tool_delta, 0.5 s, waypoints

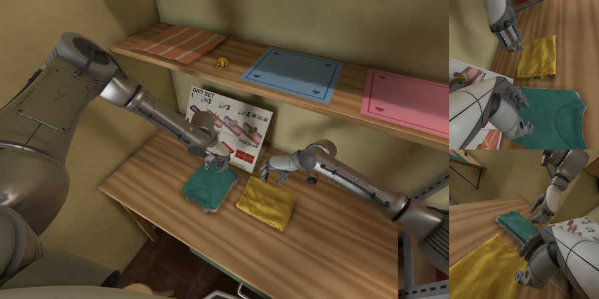R 185 683 434, -4 100 0, -93 -4 36, 30, tips 15 28 134, 25 74 136, 6 73 135, -11 75 131. L -47 679 491, -37 93 -4, -91 -37 -18, 30, tips 15 -28 134, 25 -74 135, 7 -74 135, -11 -74 131. Base. Head 16 49. Camera 805, 0 75 66, 100 0 0

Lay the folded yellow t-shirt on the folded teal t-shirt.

R492458507494502500500t500499500i500500500m500500500r500500500 L596443478511505432499t500500500i500500500m500500500r500500500 B500500500
